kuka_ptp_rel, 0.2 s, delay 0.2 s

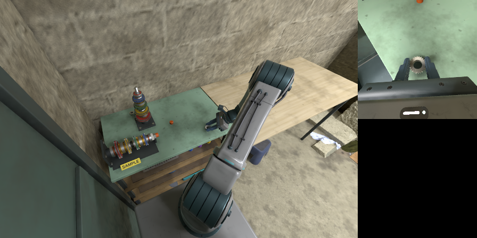R joints 61 53 7 103 44 54 30, 429 -281 26, 37 60 -71, 85 -53 0, 33. Torso joints 517. Camera -5 116 746, 60 -27 -76, -42 -91 0

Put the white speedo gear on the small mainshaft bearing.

PTP_REL {A1 -2.83, A2 -4.27, A3 1.29, A4 2.61, A5 1.16, A6 -0.44, A7 2.89}
GRIP(0.2)
